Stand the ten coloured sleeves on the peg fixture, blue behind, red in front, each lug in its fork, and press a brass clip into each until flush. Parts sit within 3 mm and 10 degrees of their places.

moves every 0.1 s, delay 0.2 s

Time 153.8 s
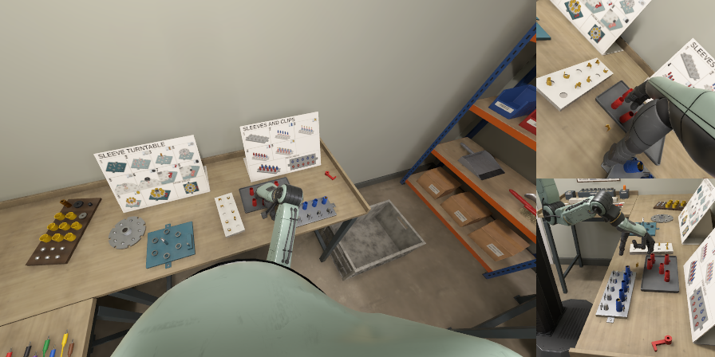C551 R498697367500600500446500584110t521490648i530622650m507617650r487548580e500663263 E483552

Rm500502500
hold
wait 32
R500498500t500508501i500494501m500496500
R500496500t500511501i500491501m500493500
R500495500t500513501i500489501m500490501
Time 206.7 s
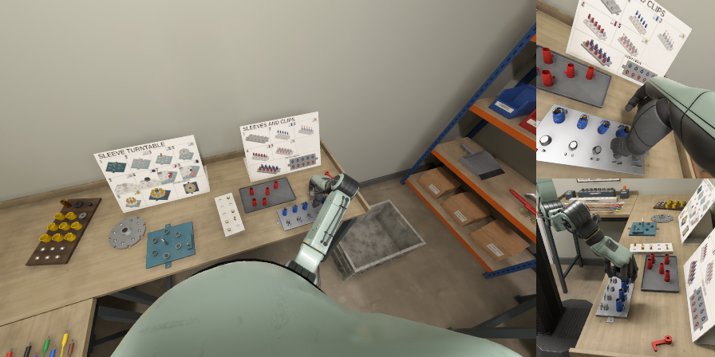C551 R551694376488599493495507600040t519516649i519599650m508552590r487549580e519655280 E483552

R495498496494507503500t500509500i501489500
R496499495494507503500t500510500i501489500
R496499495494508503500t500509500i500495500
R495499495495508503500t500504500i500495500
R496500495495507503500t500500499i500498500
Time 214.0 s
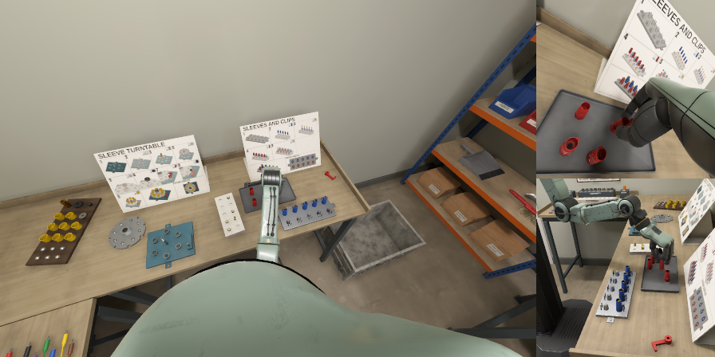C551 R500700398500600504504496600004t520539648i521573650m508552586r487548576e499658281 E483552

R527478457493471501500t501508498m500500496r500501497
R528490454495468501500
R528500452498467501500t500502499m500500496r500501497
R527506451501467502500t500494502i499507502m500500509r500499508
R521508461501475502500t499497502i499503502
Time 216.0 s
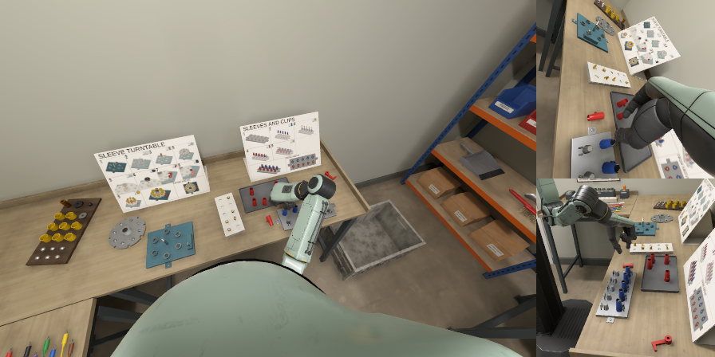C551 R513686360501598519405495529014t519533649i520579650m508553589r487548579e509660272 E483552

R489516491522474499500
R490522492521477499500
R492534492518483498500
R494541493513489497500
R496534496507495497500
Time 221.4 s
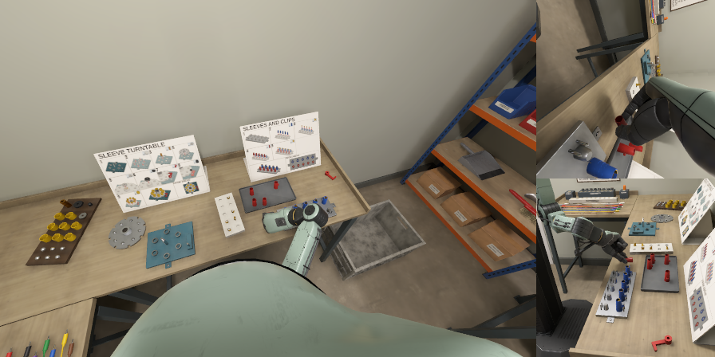C551 R504706355481576562407506463005t520539649i521573651m508553581r487550573e503664258 E483552

R503465509496503504500
R504457516492506506500t501507498
R505462523484512508500t501508498i501493498m500500499r500500499
R506471527478518509500t501509498i501492498m500500498r500501498
R506479529475521509500t501510497i502490497m500501497r500501497
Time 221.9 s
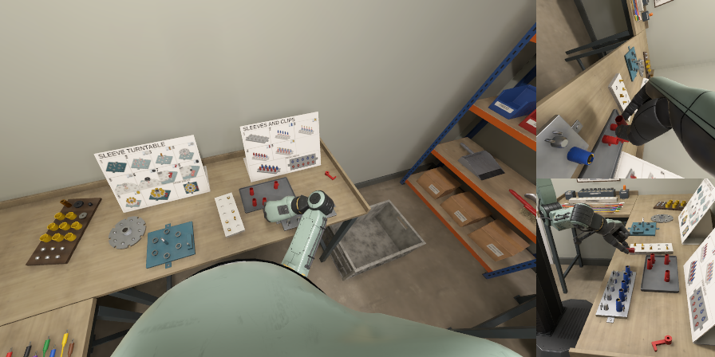C551 R505690360480580556405497470004t520540649i521574651m508553581r487550573e506662264 E483552

R507486529474525510500t501511497m500501497r500501497
R508491529473528512500m500501497r500501497
R508496528473529514500t501510497i501490497
R509500528474530515500
R509504527475530517500
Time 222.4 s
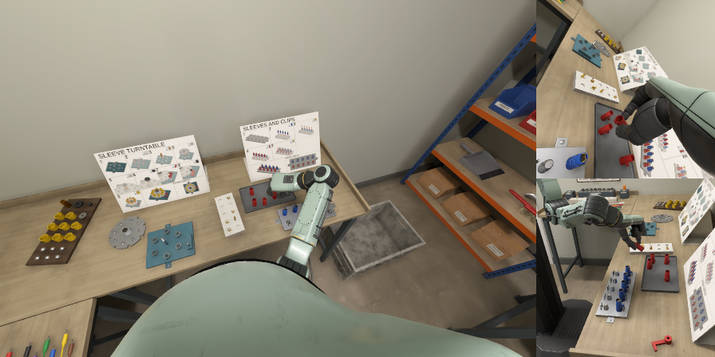C551 R509682374479596519406474523004t520540649i522573650m509554577r487551569e515655284 E483552

R508507524476530518500
R508511522476529520500
R508515520476529521500
R508519517477529522500
R508526514478528521500
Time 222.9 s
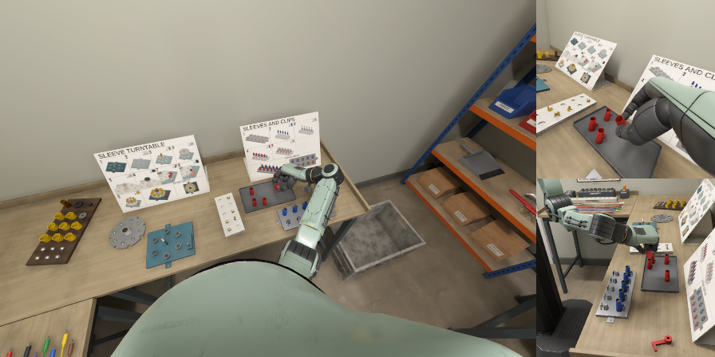C551 R512685387448585492446474580004t520540649i521573650m509554576r487552568e521649293 E483552

R506534511480525518500
R504537507484521513500
R503533502490514507500
R501524500496507502500
R500512499499503500500
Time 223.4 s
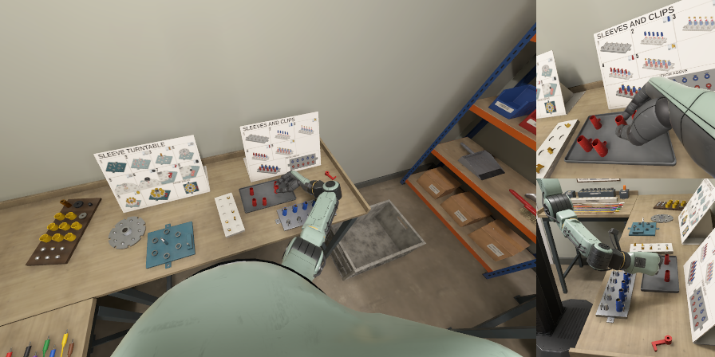C551 R513700393420559494492499600004t520540649i521573650m509554576r487552568e524647294 E483552

Rt500509498i501491498m500500499r500500499
R500501499500500499500t500506499i501494499m499500500r499500500
Rt500505499i501495499m500499502r500499502
R500501500500500498500m500499504r500499503
R500503500501501496500m500499504r500499503
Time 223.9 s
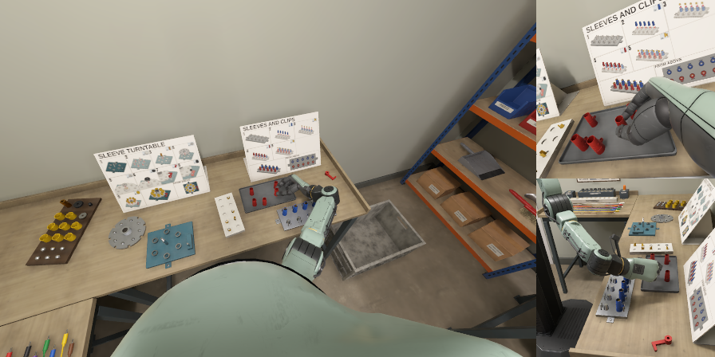C551 R514704393419558496496501600005t520540649i521574651m508554576r486552568e524647294 E483552

R500505500501501496500r500499503
R500507500501500497500
R500508500
R500507500
R500505500
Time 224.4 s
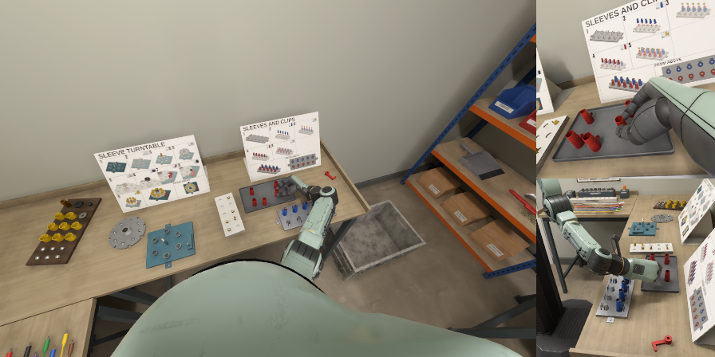C551 R514707393422563497496500600004t520540649i521574651m508553580r486550572e523648293 E483552

hold
Rm500500502
R500500500
hold
Rt500503499i500497499m500500499
Rt500501500i500499500m500500499
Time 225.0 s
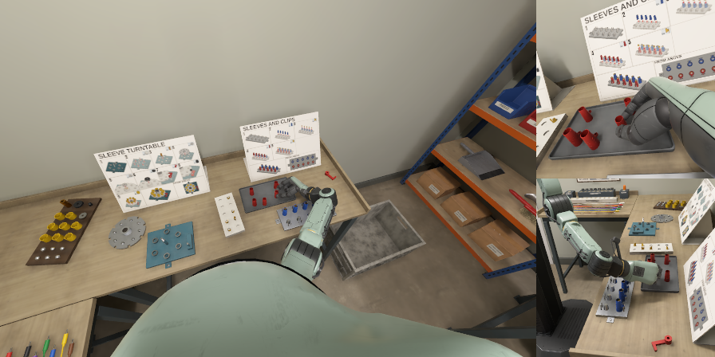C551 R514709393422563497496500600004t520540649i521574651m508553582r486550572e524648294 E483552

Rt500499500i500501500
hold
Rt500499500i500501500
Rt500499500i500501500
Rt500496500i499504500
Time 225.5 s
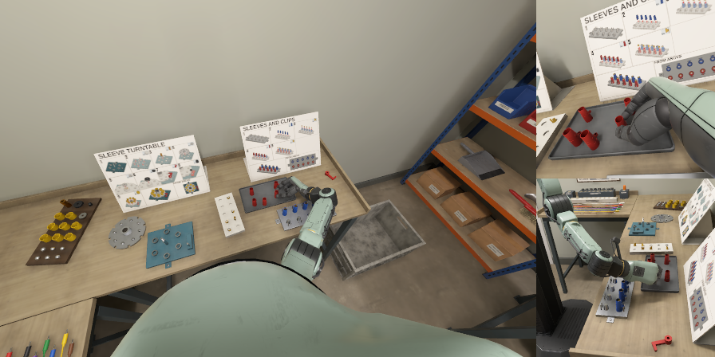C551 R514709393422563497496500600007t519538649i521575651m508553581r486550572e524648294 E483552

Rt500494499i499506499m500500503r500499503
Ri499504499m500501504r500499505
Rm500501504r500499505
Rt500499500m500500503r500500504
Ri500499500m500500503
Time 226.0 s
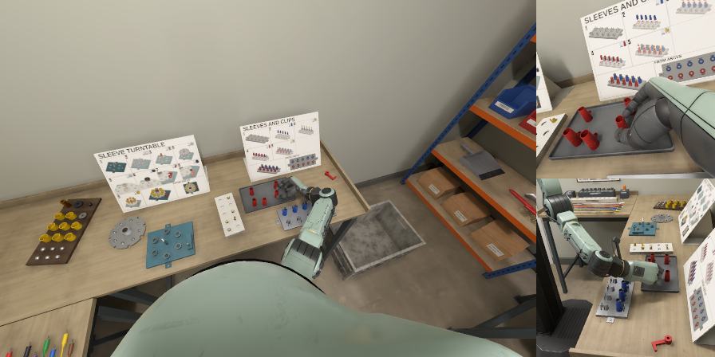C551 R514709393422563497496500600015t519532648i520580650m508553585r486549577e524648294 E483552

Rr500500502
Rt500501500m500500502
hold
Rm500499502
hold
R500497500
R500488500
R500479501501499497500
R499471506504494491500
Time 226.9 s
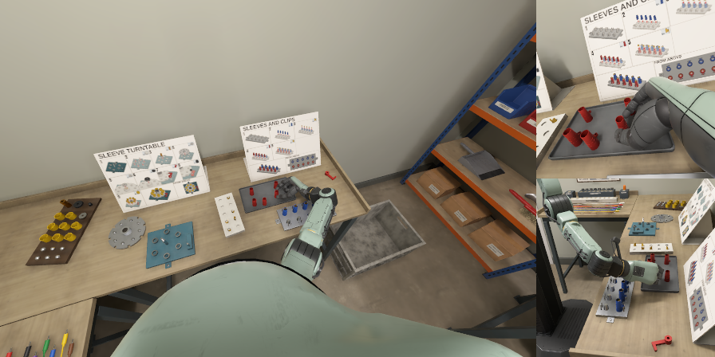C551 R514709393422563497496500600014t519533649i520580650m508552589r486549580e524648294 E483552

R496469511507489483500
R494474516510485475500
R493482519512482469500
R493488520513481467500
R493495519511481469500
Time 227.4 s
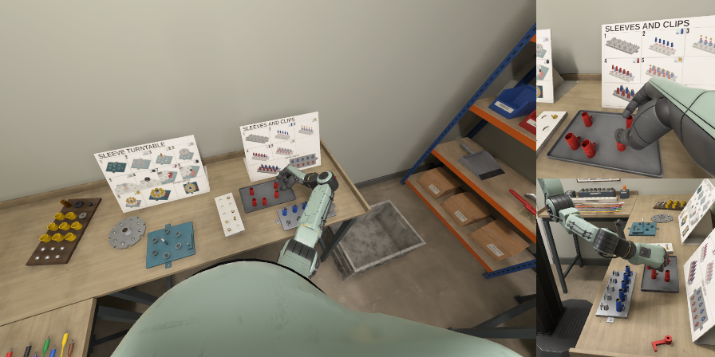C551 R513696397441581494481493598014t519533649i520580650m508552590r486549580e520648295 E483552

R494501516509483472500
R496505513508486478500
R497510507505492487500
R499511502502497495500
R500507500
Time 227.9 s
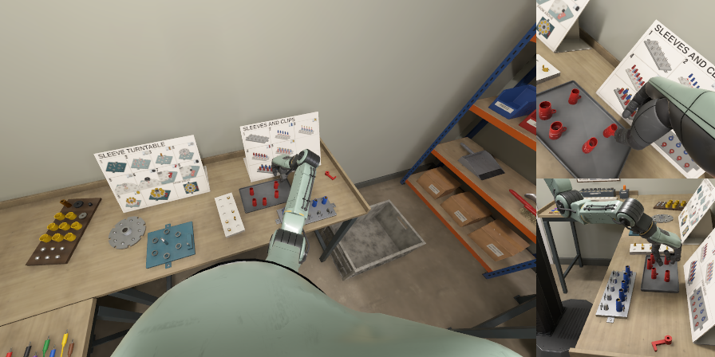C551 R513694407493600502446495584014t519533648i520580650m508552590r486549580e513645301 E483552

R500502500500500500500
hold
hold
R497506499
R495513499
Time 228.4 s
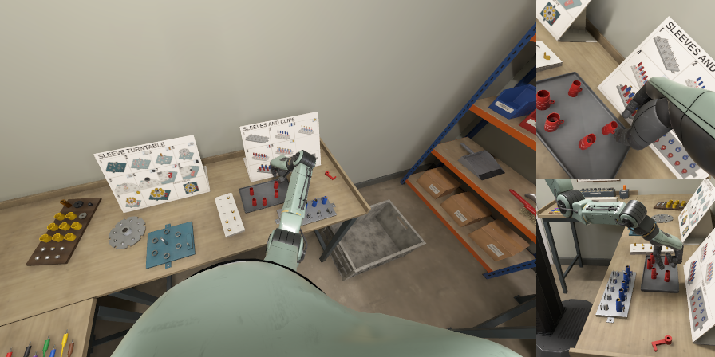C551 R513698408498600503443496582014t519533648i520580650m508552590r486549580e512646301 E483552

R496517499
R498516499
R499515500
R500512500
R500506500
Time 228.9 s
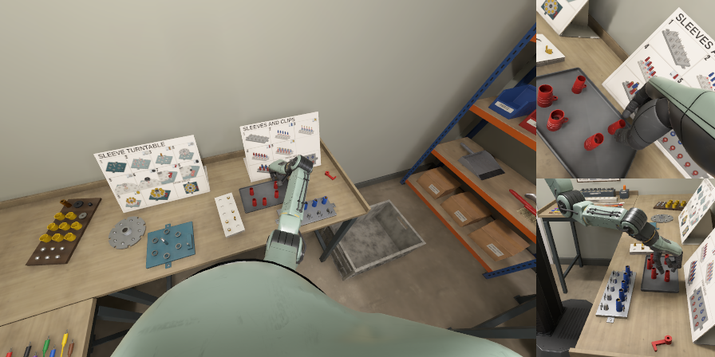C551 R511705407498600503443497582014t519533648i520580650m508552590r486549580e511646301 E483552

hold
hold
Rt500501500i500498500
Rt500504500i500495500
Rt500504500
Rt500504500i501495500
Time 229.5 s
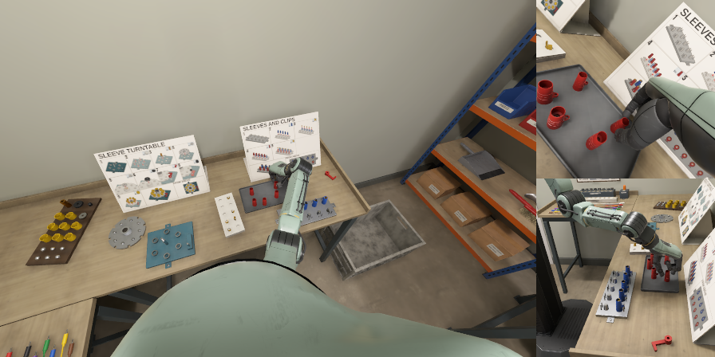C551 R511707408498600503443496582013t519533648i520579650m508552590r486549580e511646301 E483552

Rt500504500i501495500
Rt500504500i501495500
Rt500501500i500498500
R500499500t500504498i500495498m500500498r500500498
R500491500t501508498i501492497m500499496r500500496
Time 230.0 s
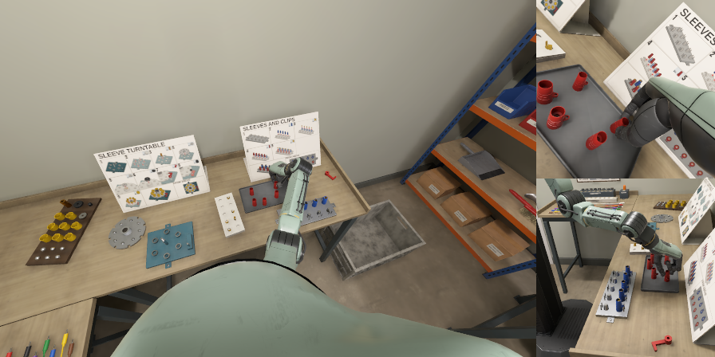C551 R511707408498600503443496582006t519538649i521573651m508552590r486549580e511646301 E483552

R500480500
R500468498499501500500t501509498i501492498m500500496r500500496
R501460496498503499500m500500496r500500497
R503463488496511498500m500500496r500500497
R505470480493520497500m500500496r500501497
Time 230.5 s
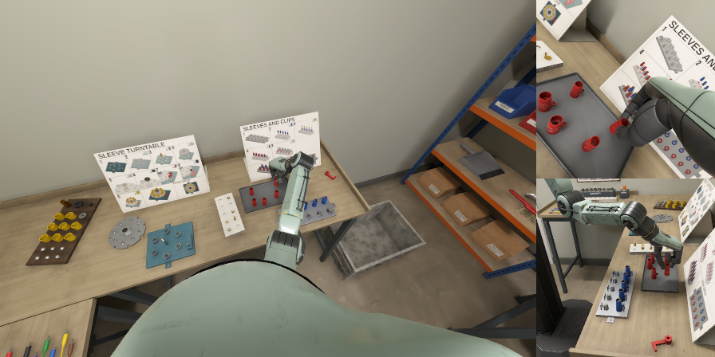C551 R511697407498600502444497583004t519538649i521572650m508552585r486549575e511646300 E483552

R506476475492525497500
R507483471492530497500m500500496r500501497
R509491466492536497500
R510497462494539497500m500501497r500501497
R510500460497541497500
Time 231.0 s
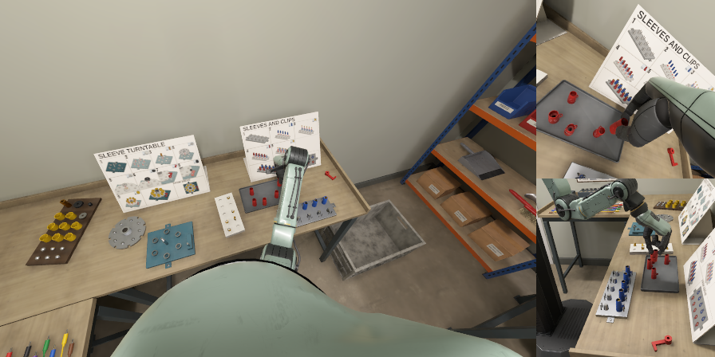C551 R515683394501600491486509599004t519539649i521572650m509552579r486550570e507652293 E483552

R510503459500542496500
R510505458502542496500m500501499r500501499
R510508457504541496500
R510512456505539495500
R509520460506534495500
